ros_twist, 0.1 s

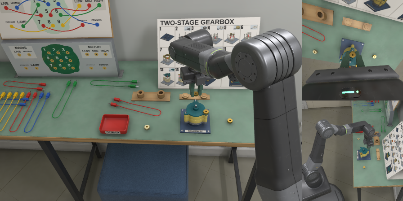R 599 22 120, 0 0 -100, -8 -100 0, 18. Base. Camera -88 352 861, 68 -15 -71, -29 -95 -8

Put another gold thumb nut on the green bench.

twist: {linear: {x: -0.005, y: -0.001, z: 0.006}, angular: {x: 0.00, y: 0.00, z: 0.00}}
gripper: {position: 0.000}
cmd_vel: {linear: {x: 0.000, y: 0.000}, angular: {z: 0.00}}
